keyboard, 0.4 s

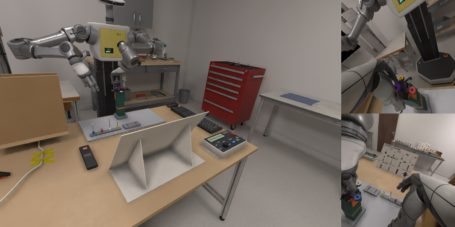R -422 306 939, 24 95 19, 61 0 -80, 92, tips 10 -3 134, 26 106 136, 7 105 136, -11 43 71. L -303 328 1053, 0 100 1, 90 0 -44, 11, tips 17 -32 122, 18 -71 124, 7 -48 70, -11 -45 63. Base. Camera 557, 4 42 91, 100 -10 0

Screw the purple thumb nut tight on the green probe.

R> d5 f14 w34 i9 l11 x30 thumb 2 10 0 index 0 -14 0 middle 0 -12 0 L> q26 z3 thumb 0 3 0 index 0 -3 0
